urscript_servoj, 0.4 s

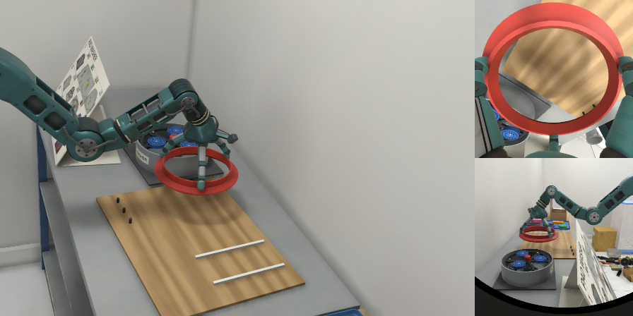R joints 5 37 87 13 -86 163, 617 -21 121, 0 0 -100, -96 -27 0, 148, tips 0 -101 140, 89 51 141, -89 52 141. Torso joints 673. Base. Camera 75 -1301 945, 40 78 -49, 91 -39 13
servoj([0.0845, 0.6450, 1.5176, 0.2288, -1.4991, 2.8408])
rq_move(0)
set_thumb([0.000, -0.101, 0.140])
set_index([0.089, 0.051, 0.141])
set_middle([-0.089, 0.052, 0.141])
set_torso([0.673])
set_base([0.000, 0.000, 0.0000])

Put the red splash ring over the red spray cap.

servoj([-0.0945, 0.7017, 1.4840, 0.2323, -1.5212, 2.8380])
set_thumb([0.000, -0.089, 0.146])
set_index([0.069, 0.040, 0.151])
set_middle([-0.069, 0.040, 0.151])
